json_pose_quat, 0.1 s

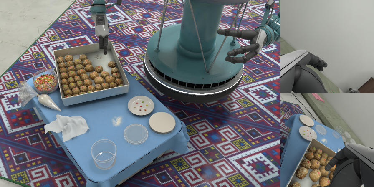R 219 -353 134, -2 2 -100, 94 34 -1, 26, tips 15 18 124, 15 75 125, 6 44 74. L 371 97 358, 31 -95 2, -95 -31 -1, 96, tips 15 12 123, 21 -106 124, 4 -106 125. Camera 1102 39 851, -67 -18 -72, -28 96 2
{"right": {"position": [0.219, -0.353, 0.134], "rotation": [0.015, -0.573, -0.819, -0.002], "gripper": 0.026, "thumb": [0.015, 0.018, 0.124], "index": [0.015, 0.075, 0.125], "middle": [0.006, 0.044, 0.074]}, "left": {"position": [0.371, 0.097, 0.358], "rotation": [0.416, 0.565, -0.415, 0.579], "gripper": 0.096, "thumb": [0.015, 0.012, 0.123], "index": [0.021, -0.106, 0.124], "middle": [0.004, -0.106, 0.125]}}

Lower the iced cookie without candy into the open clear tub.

{"right": {"position": [0.212, -0.345, 0.136], "rotation": [0.006, -0.515, -0.857, 0.001], "index": [0.016, 0.075, 0.125], "middle": [0.006, 0.044, 0.075]}}
